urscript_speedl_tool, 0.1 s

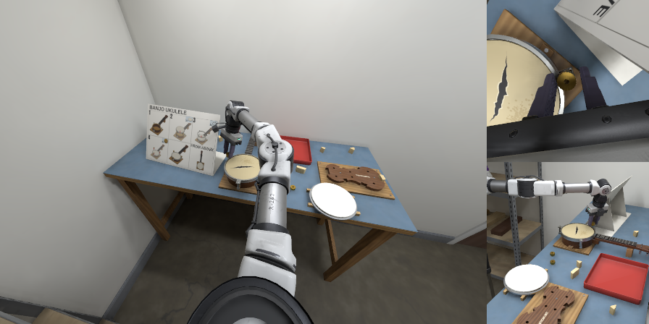R -76 506 641, -20 97 -16, -64 0 77, 32. Base. Camera 599, 0 66 75, 100 0 0

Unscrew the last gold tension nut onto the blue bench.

speedl(in_tool([0.000, -0.002, 0.003, -0.49, 0.00, 1.85]), a=5)
rq_move(180)
set_base([0.000, 0.000, 0.00])
